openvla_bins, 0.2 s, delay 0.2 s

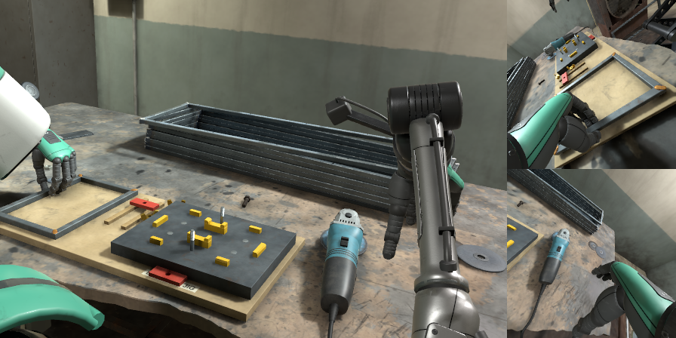R 205 88 654, -8 93 36, 55 -26 79, 96, tips 15 -12 123, 21 106 124, 4 106 125, -13 107 122, -28 104 102. L -474 46 1117, -13 95 30, -91 -23 35, 12, tips 15 -29 124, 21 -57 125, 4 -56 125, -13 -56 122, -28 -55 110. Base. Camera 500, 7 -93 -35

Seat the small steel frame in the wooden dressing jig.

128 128 128 128 128 128 255 128 128 128 128 128 128 128 128 128 128 128 128 128 128 128 129 128 128 128 128 128 0 130 116 117 127 136 123 129 132 125 129 130 127 128 128 128 128 128 128
